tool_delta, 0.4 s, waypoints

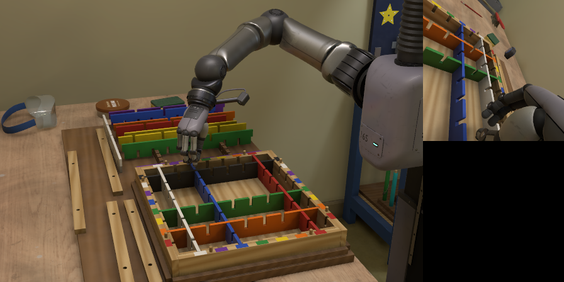R -37 532 1119, -3 100 -7, -42 -8 -90, 12, tips 12 27 104, 20 52 106, 5 52 105, -8 33 55. Base. Camera 636, 0 40 92, 100 0 0

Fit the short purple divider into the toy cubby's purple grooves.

R488419494500505435499t500500500i500500500m500500500r500500500
